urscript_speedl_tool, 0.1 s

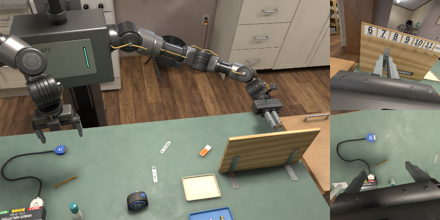R -326 712 555, 0 100 0, 97 0 26, 110. L 465 776 681, 14 3 -99, -99 -1 -14, 13. Base. Camera 917, 2 72 69, 100 -3 0

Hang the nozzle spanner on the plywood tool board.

speedl(in_tool([0.000, 0.000, 0.000, 0.00, 0.00, 0.00]), a=5) # right
rq_move(0) # right
speedl(in_tool([-0.001, -0.024, 0.088, -0.01, 0.03, 0.02]), a=5) # left
rq_move(255) # left
set_base([0.000, 0.000, 0.00])
